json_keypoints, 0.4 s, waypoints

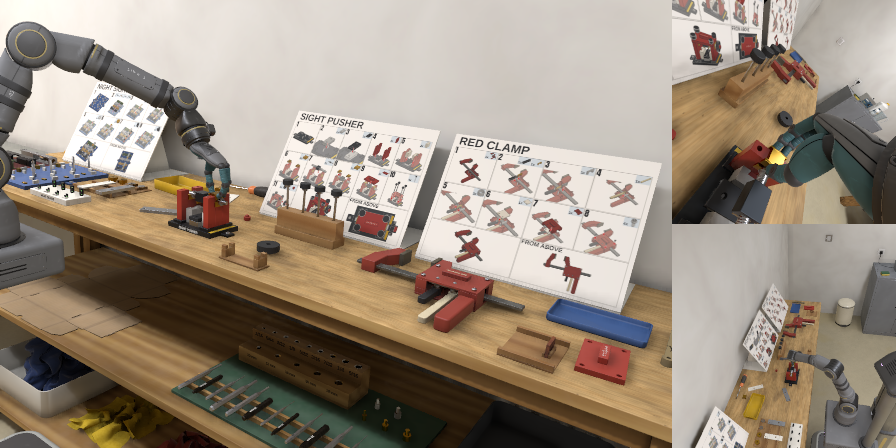R 433 -297 98, 4 -1 -100, -8 -100 1, 18, tips 12 22 104, 20 52 106, 6 54 105. Base. Camera -484 -1229 422, 80 53 -28, 56 -82 7
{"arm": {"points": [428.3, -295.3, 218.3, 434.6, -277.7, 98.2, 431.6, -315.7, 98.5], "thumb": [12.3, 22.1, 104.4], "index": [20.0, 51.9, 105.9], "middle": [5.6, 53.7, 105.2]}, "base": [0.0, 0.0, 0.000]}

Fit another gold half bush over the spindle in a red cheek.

{"arm": {"points": [428.5, -295.3, 218.4, 434.7, -278.5, 98.3, 431.8, -315.4, 98.8], "thumb": [12.6, 21.5, 104.5], "index": [20.0, 52.0, 105.9], "middle": [5.6, 53.8, 105.3]}}
